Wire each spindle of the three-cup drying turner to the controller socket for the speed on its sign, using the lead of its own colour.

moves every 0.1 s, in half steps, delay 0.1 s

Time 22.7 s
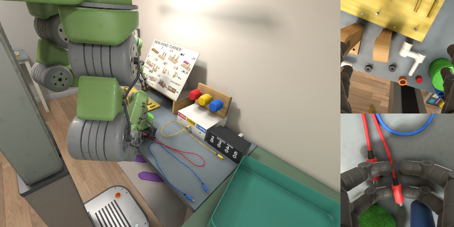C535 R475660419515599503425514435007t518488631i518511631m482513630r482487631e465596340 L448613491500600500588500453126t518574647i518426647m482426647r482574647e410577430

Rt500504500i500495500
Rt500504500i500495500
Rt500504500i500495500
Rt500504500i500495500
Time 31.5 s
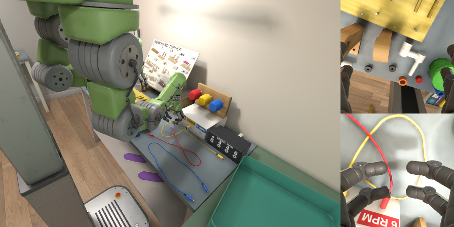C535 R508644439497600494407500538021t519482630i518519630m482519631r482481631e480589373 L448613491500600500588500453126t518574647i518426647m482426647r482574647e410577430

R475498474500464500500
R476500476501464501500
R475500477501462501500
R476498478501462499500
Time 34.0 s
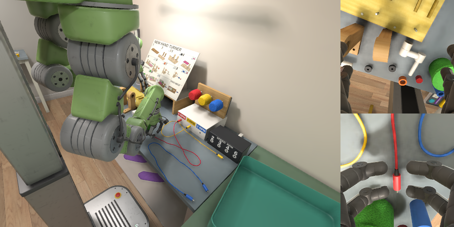C535 R483653421499600500450500413021t519482630i518519630m482519631r482481631e466594345 L448613491500600500588500453126t518574647i518426647m482426647r482574647e410577430

R499522499
R500528497
R500526497501502499500
R499522499
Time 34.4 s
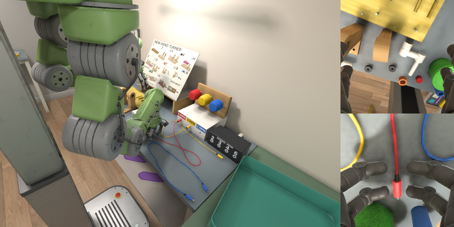C535 R483658421500600500450500414021t519482630i518519630m482519631r482481631e466595345 L448613491500600500588500453126t518574647i518426647m482426647r482574647e410577430

R499516499
hold
R500504497
hold
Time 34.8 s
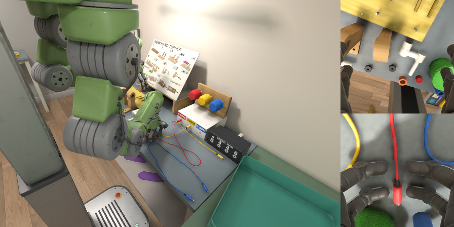C535 R483661421500600501449501414021t519482630i518519630m482519630r482481630e466596345 L448613491500600500588500453126t518574647i518426647m482426647r482574647e410577430

Rt500504500i500496500m500495500r500505500
hold
Ri500496500
R499504496t500503501i500496501m500496501r500504501
Ri500496501m500496501r500504501
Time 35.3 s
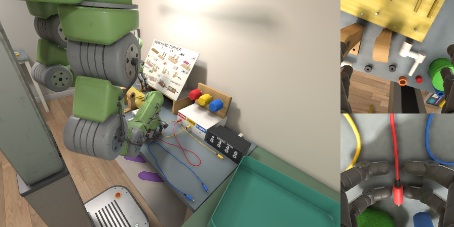C535 R483661421500600501449501414014t519485630i518515630m482515630r482486630e466596345 L448613491500600500588500453126t518574647i518426647m482426647r482574647e410577430

Rt500503501i500496501m500496501r500505501
Rt500503500i500495500m500501500r500499500
Rt500504500i500495500
Rt500504500i500495500
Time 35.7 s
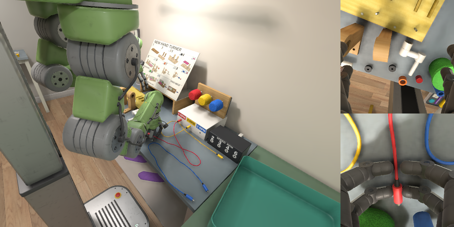C535 R483660421500600501449501414006t519489631i518510631m482513631r482487631e466596345 L448613491500600500588500453126t518574647i518426647m482426647r482574647e410577430

Rt500504500i500495500
Ri500495500
Rt500504500i500495500
Rt500504497i500493496m500493497r500507497
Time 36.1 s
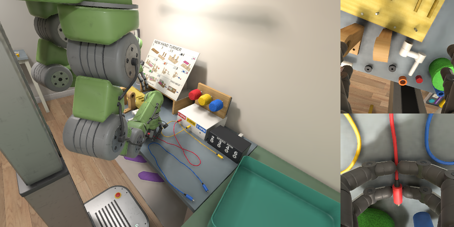C535 R483660421501600501449501414000t519492631i518507631m482514630r482486631e466596345 L448613491500600500588500453126t518574647i518426647m482426647r482574647e410577430

R499506496499500501500t500512491i500481486m500481488r500519488
Rt500519485i500472476m500472479r500528479
Rt500520484i500471474m500472477r500529476
R499498496i500472476m500473479r500529478
